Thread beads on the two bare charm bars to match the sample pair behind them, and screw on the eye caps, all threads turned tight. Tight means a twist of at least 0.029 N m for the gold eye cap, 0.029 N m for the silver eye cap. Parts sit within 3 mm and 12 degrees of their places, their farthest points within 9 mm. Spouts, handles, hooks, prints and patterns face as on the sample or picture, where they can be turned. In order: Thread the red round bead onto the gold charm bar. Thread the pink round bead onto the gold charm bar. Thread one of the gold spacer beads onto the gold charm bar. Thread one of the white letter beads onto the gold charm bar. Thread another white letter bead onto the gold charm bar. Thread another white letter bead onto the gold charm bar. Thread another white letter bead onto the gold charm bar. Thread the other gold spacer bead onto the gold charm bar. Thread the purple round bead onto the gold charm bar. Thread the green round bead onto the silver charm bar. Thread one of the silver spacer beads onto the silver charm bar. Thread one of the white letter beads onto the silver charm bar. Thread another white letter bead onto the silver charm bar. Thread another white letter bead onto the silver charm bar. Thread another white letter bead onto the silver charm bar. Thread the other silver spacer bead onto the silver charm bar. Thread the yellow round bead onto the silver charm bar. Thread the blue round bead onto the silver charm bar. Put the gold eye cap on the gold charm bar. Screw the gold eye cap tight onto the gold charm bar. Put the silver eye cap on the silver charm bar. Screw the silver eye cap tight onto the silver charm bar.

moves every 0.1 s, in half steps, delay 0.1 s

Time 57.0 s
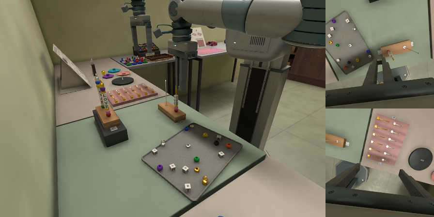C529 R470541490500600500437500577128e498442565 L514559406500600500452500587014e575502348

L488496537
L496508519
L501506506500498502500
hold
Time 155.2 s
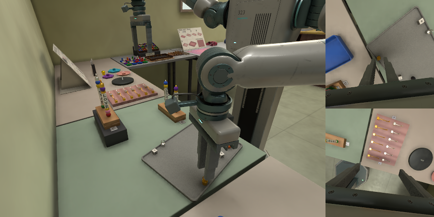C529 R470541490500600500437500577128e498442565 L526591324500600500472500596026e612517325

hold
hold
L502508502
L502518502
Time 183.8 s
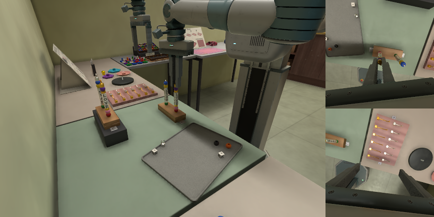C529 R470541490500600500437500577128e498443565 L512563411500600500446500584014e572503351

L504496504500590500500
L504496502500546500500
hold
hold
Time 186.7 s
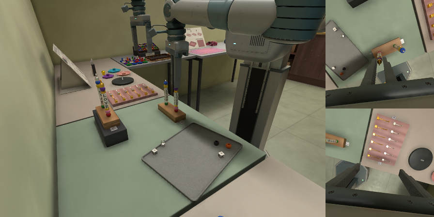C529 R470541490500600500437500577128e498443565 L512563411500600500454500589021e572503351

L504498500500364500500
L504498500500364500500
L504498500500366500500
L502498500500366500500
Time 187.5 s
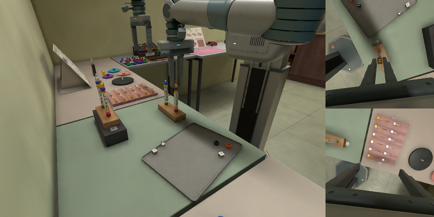C529 R470541490500600500437500577128e498443565 L512563411500600500419500441021e572503351

L502498500500366502500
L502498500500366502500
L502498500500366500500
L504498500500364500500
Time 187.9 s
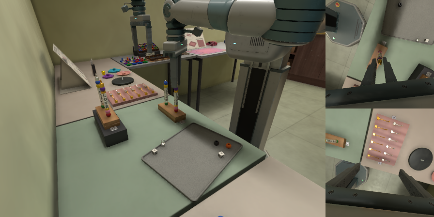C529 R470541490500600500437500577128e498443565 L512563411500600500477500403021e572504351

L504498500500364500500
L502498502500366500500
L502498500500366500500
L502498500500366500500
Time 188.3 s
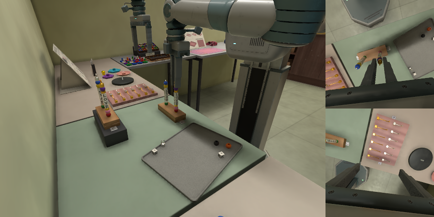C529 R470541490500600500437500577128e498443565 L512563411500600500555500417021e572504351

L504498500500366500500
L504498500500366500500
L504498500500366500500
L502498500500370500500
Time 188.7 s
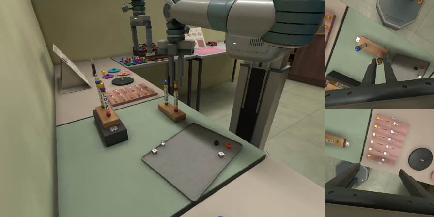C529 R470541490500600500437500577128e498443565 L512563411500600500598500482021e572505351

L502498500500396500500
L502500500500430500500
L504500500500464500500
L504498500500484500500
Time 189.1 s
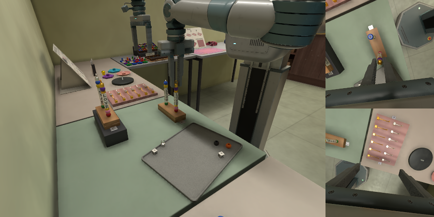C529 R470541490500600500437500577128e498443565 L512563411500600500592500539021e572505351

L504498500
L504498500500500500487
hold
hold
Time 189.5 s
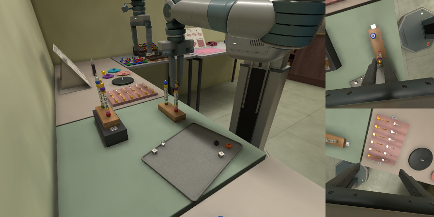C529 R470541490500600500437500577128e498443565 L512563411500600500590500543014e572505351

L502498502500500500500
L502498502500506500500
L502498500500540500500
L504498500500580500500
L504498500500610500500
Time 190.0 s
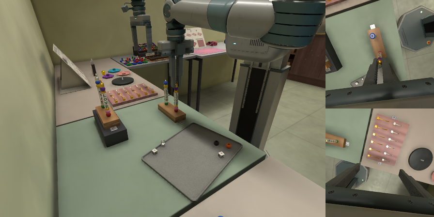C529 R470541490500600500437500577128e498443565 L512563411500600500597500523013e572505351

L504498500500620500500
L502498500500622500500
L502498500500622500500
L502498500500624500500
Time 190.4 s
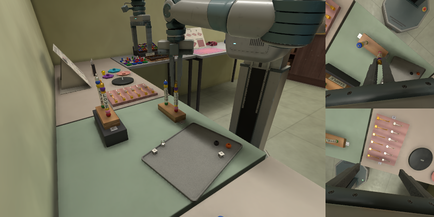C529 R470541490500600500437500577128e498443565 L512563411500600500592500461013e572504351

L502498500500624502500
L502498502500624502500
L502498502500622500500
L502498502500622500500
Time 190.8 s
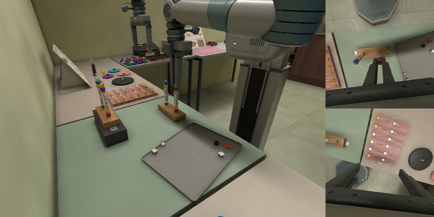C529 R470541490500600500437500577128e498443565 L512563411500600500533500405013e572504351

L502498502502616500500
L502498502502582500500
hold
L502498502500514502500
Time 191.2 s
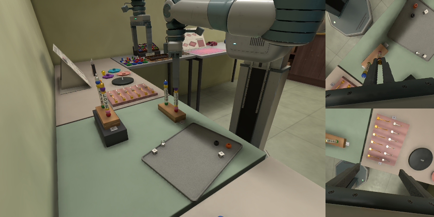C529 R470541490500600500437500577128e498443565 L512563411500600500482500402013e572504351

hold
hold
L502498502502542500500
L502498502502586500500
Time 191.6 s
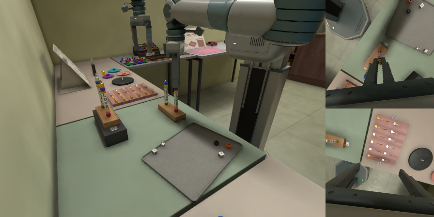C529 R470541490500600500437500577128e498443565 L512563411500600500473500404013e572504351

L502498502500618500500
L502498502500628500500
L502498502500630500500
L502498502502630500500
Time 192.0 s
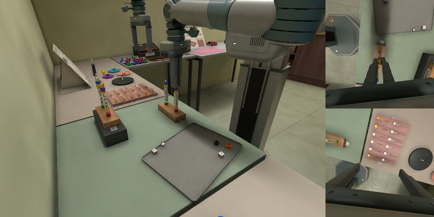C529 R470541490500600500437500577128e498443565 L512563411500600500415500447013e572503351

L502498504502630500500
L502498504502630500500
L502498504500630502500
L502498504500632502500
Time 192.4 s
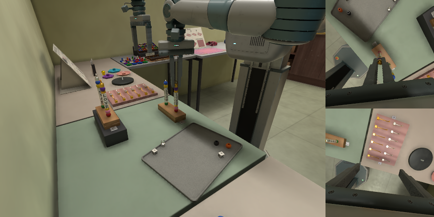C529 R470541490500600500437500577128e498443565 L512563411500600500402500522014e572503351

L502498502500632500500
L502498500500632500500
L502498500500630500500
L500498500500630500500
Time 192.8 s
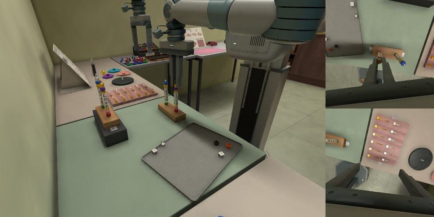C529 R471540490500600500437500577128e498443565 L512563411500600500439500579014e572503351

L500498500500630500500
L502498502500624502500
L502498502500588502500
hold
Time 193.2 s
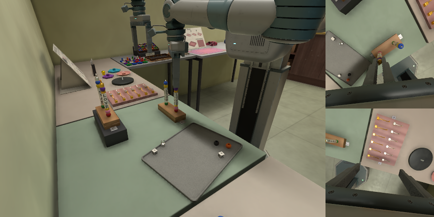C529 R470541490500600500437500577128e498443565 L512563411500600500509500600014e572502351

hold
L504498502502504500500
hold
hold
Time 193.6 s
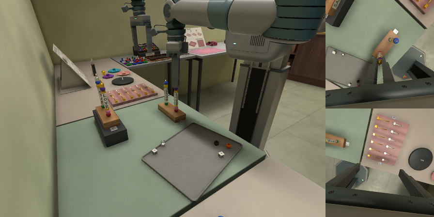C529 R470541490500600500437500577128e498443565 L512563411500600500522500598014e572502351

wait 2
L504498502500502500500
L504498502500520500500
L504498502500538500500
L502498502500552500500
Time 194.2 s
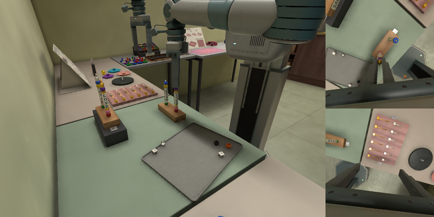C529 R470541490500600500437500577128e498443565 L512563411500600500528500596014e572502351

L502498502500558500500
L502498502500560500500
L504498502500558500500
L504498502500540500500
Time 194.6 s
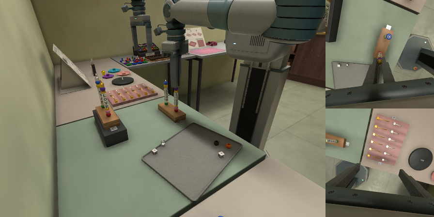C529 R470541490500600500437500577128e498443565 L512563411500600500558500581014e572502351

hold
hold
hold
hold
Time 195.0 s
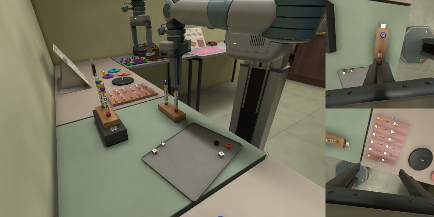C529 R470541490500600500437500577128e498443565 L512563411500600500568500573014e572502351

L504498500502500500510
L504498500502500500507
hold
L502498500500500500500
L502498500500476500500
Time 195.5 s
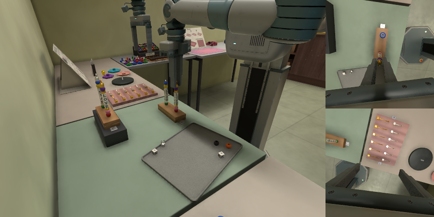C529 R470541490500600500437500577128e498443565 L512563411500600500569500573021e572502351

L502494500500434500500
L502492500500396500500
L502490500500376500500
L504490500500370500500
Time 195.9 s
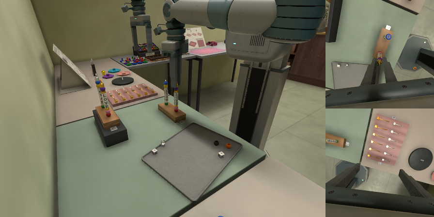C529 R470541490500600500437500577128e498443565 L512562411500600500534500594021e572502351

L504488500500368500500
L502488500500366500500
L502488498500366500500
L502492500500368500500
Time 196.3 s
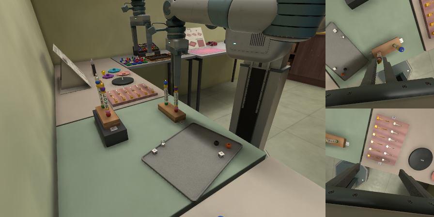C529 R470541490500600500437500577128e498443565 L512561411500600500456500590021e572501351

L502494500500368500500
L502496500500368500500e496494502
L504498500500368500500
L504498500500368500500
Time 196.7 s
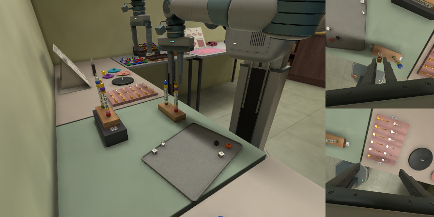C529 R470540490500600500437500577128e498442565 L512560411500600500402500522021e572500351

L504500500500368500500
L502498500500366500500
L502498500500366500500
L504498500500392502500
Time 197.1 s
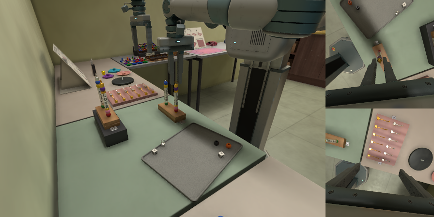C529 R470541490500600500437500577128e498442565 L512560411500600500411500454021e572500351

L504498500500434502500
hold
hold
hold
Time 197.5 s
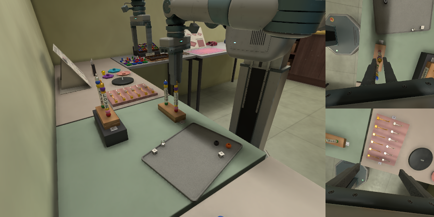C529 R470541490500600500437500577128e498442565 L512560411500600500436500423021e572500351

hold
L502496500500500500479
hold
hold
hold
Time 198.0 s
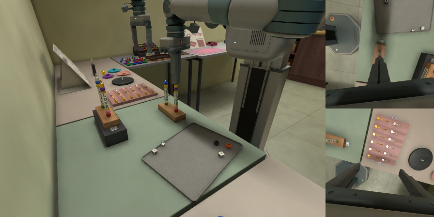C529 R470541490500600500437500577128e498442565 L512560411500600500436500423001e572500351

hold
L502496500500502500500
L502496500500512500500
L502496500500524500500
L502496500500530502500
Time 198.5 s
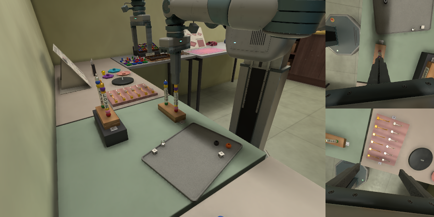C529 R470541490500600500437500577128e498442565 L512560411500600500431501427001e572500351

L502496500500534502500
L502496500500534502500
L502496500500534500500
L502496500498524500500
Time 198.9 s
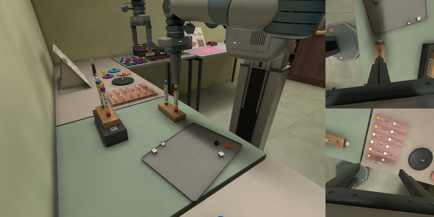C529 R470541490500600500437500577128e498442565 L512560411500600501417501444002e572500351

hold
hold
L502496500500502502500
hold
hold
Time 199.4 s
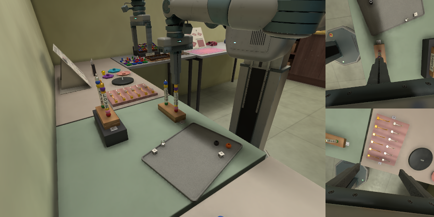C529 R470541490500600500437500577128e498442565 L512560411500600500415500447002e572500351

L502496500500502502524
hold
hold
L504498500500500500500
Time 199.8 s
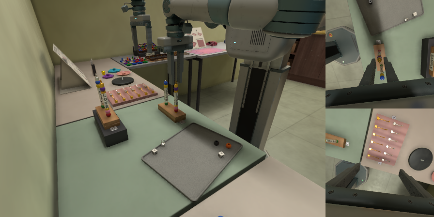C529 R470541490500600500437500577128e498442565 L512560411500600500415500447026e572500351

L504494500
L504476498
L501458494
L495460474500506500500
L489480451500512500500
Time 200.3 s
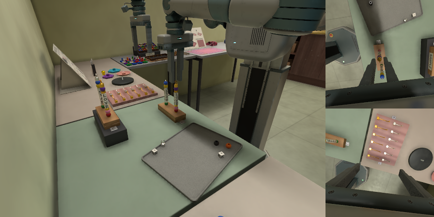C529 R470541490500600500437500577128e498442565 L512556411500600500415500447026e572497351

L482516422500522500500
L475546402500530500500
L472566392500536500500
L472572390500540502500
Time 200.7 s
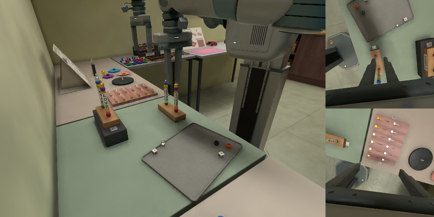C529 R470541490500600500437500577128e498442565 L507561395500600501407501462026e577500346

L472574392498544502500
L472576392498544502500
L473580396498544502500
L475586402500540502500
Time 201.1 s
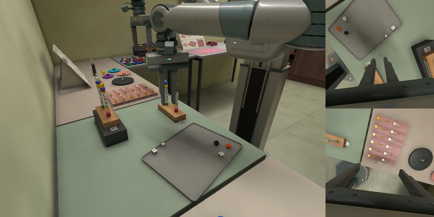C529 R470541490500600500437500577128e498442565 L502572378500600501401500484026e581508343

L481588418498534502500
L485584435498528500500
L490566459
L496548478
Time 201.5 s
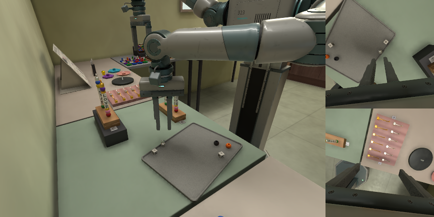C529 R470541490500600500437500577128e498442565 L499589363501600500400501505026e581515344

L499526492
hold
L502502500500500502500
hold
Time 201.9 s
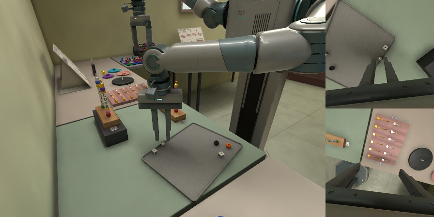C529 R470541490500600500437500577128e498442565 L498593362500600500400500506026e581517344

hold
L502506500
L504516498
L504522498
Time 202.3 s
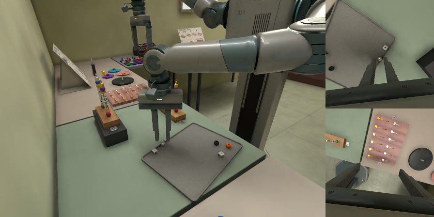C529 R470541490500600500437500577128e498442565 L498593362500600500400500506026e581517344

L502524498
L502520500
L502514502
L504506502
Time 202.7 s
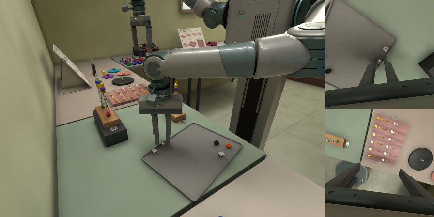C529 R470541490500600500437500577128e498442565 L498598362500600500400500506026e581520345

L504502500500500500484
hold
hold
hold
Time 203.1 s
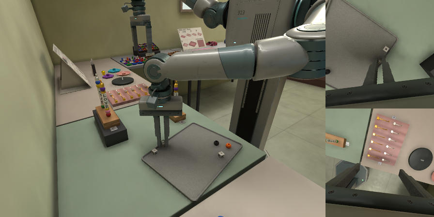C529 R470541490500600500437500577128e498442565 L498598362500600500400500506014e581520345

L502494500
L502476500
L502452504500502500500
L505426524500512500500
L505410548500524500500
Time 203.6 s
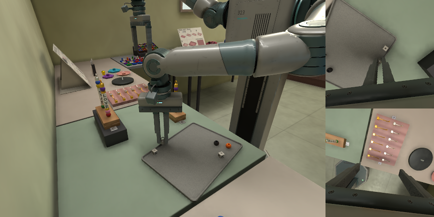C529 R470541490500600500437500577128e498442565 L498590364500600500400500510014e581516344

L506408574500534500500
L508414594500542500500
L509426606500548500500
L508432614500554500500
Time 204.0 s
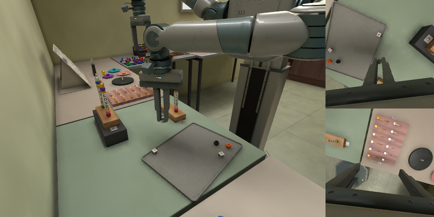C529 R470541490500600500437500577128e498442565 L499575380499600500406500535014e578508345

L509440618502556500500
L509442618502558500500
L511444620502556500500
L511442620500556500500
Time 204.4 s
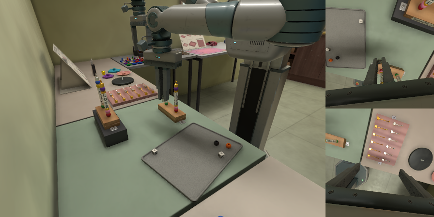C529 R470541490500600500437500577128e498442565 L500566401499600500424499564014e571503352

L509442620500552500500
L509446618500548500500
L510456610500540500500
L508470598500532500500
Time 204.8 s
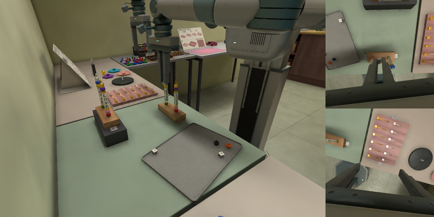C529 R470541490500600500437500577128e498442565 L501557421500600500445500583014e564497361

L507490570502520500500
L504506542
L504512518
L503508506500500500500
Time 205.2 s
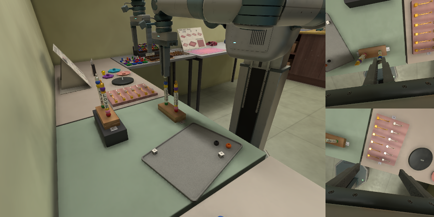C529 R470541490500600500437500577128e498442565 L501558429500600501450499587014e560497367

hold
hold
hold
L504502500
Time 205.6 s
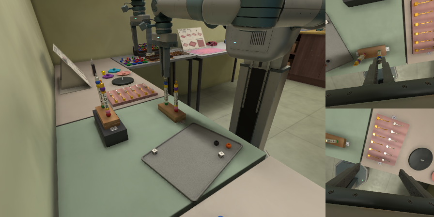C529 R470541490500600500437500577128e498442565 L501558429500600500450500587014e560497367

L506506497
L506512497
L504512500
L502512500
